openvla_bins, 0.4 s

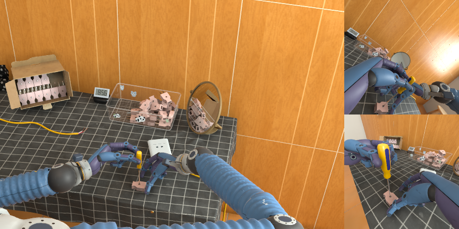R -85 220 1787, -64 69 34, -26 -62 74, 37, tips 15 4 144, 15 78 142, 6 35 80, -9 31 70. L -111 136 1707, 99 10 -5, -10 66 -75, 13, tips 18 -27 145, 24 -55 142, 7 -55 142, -9 -29 61. Camera 1936, 3 -77 -64

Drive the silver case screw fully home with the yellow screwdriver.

128 128 128 128 128 128 81 128 128 128 128 128 128 128 128 128 128 128 128 129 128 128 128 151 146 0 128 128 128 128 128 128 128 128 128 128 128 128
